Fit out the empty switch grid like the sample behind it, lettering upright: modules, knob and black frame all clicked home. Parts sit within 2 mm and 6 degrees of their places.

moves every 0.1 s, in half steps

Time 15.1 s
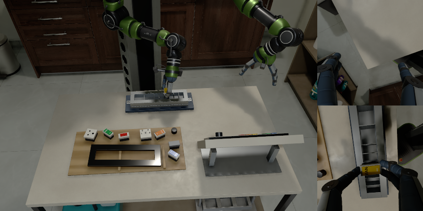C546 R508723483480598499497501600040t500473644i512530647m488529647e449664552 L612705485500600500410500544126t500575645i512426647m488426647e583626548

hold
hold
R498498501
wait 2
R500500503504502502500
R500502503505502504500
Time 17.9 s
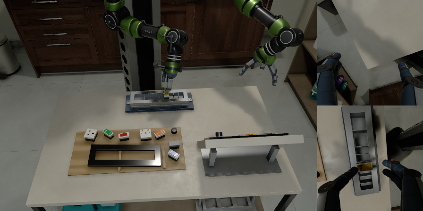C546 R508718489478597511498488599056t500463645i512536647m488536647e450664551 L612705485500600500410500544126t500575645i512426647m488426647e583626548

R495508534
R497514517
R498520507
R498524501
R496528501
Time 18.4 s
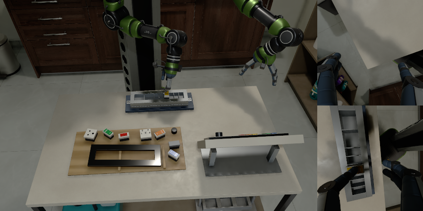C546 R508721493478596516498483599056t500463645i512536647m488536647e449664552 L612705485500600500410500544126t500575645i512426647m488426647e583626548

R493532500
R491536501503500500500t500497501
R492534503t500496502
Rt500496502
R493526508t500494503
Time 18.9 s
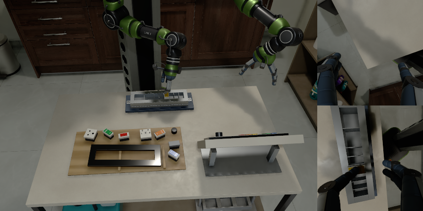C546 R507723492479597514498486599053t500467644i512536647m488536647e449664552 L612705485500600500410500544126t500575645i512426647m488426647e583625547

Rt500493503
Rt500492503
R494522509t500488503i500503500m500503500
R497504510t500485503i500504500m500504500
R499484508510502500500t500483503
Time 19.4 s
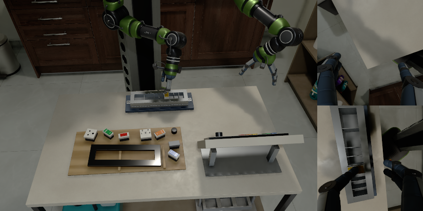C546 R507723493479597514498485599059t500463646i512539647m488539647e449664552 L612705485500600500410500544126t500575645i512426647m488426647e583625547

R498474501507508492500t500484502
R499468491501520484500t500487500
R496470478494540468500t500502499
R492474466488560457500t500507499
R493482456482576449500t500508499
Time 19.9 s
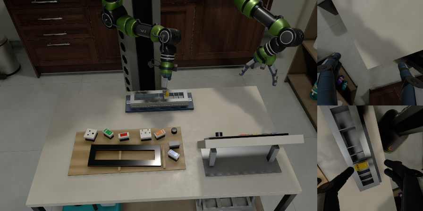C546 R508717488502599514521486597068t500455646i512540647m488540647e446664555 L612705485500600500410500544126t500575645i512426647m488426647e583626548

R495490452480586448500
R499496451480592453500
R499498451481594457500
R500498453485598462500
R501500454488600467500
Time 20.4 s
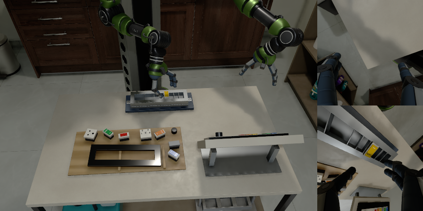C546 R509716477537592487574480564065t500458646i512540647m488540647e443663560 L612705485500600500410500544126t500575645i512426647m488426647e583626547

R501500454493602470500
R503502453498602474500
R503502450506602474500
R505502449510602473500
R503500446516600468500
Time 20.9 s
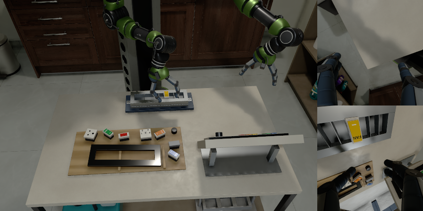C546 R510717466534585460592462496065t500458646i512540647m488540647e449664553 L612705485500600500410500544126t500575645i512426647m488426647e583626548

R504500445518598464500
R502500442523596461500
R502500439525594457500
R502500434527592453500
R503500433526590451500
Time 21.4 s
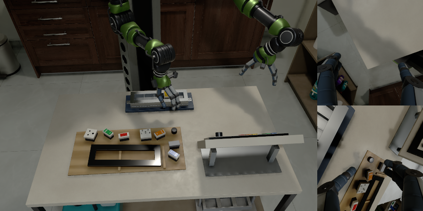C546 R511717452529584454550446432065t500458646i512540647m488540647e457663541 L612705485500600500410500544126t500575645i512426647m488426647e583626548

R503500433525590450500
R503500436522590449500
R501502437520590449500
R502502439518592450500
R504502440517594453500
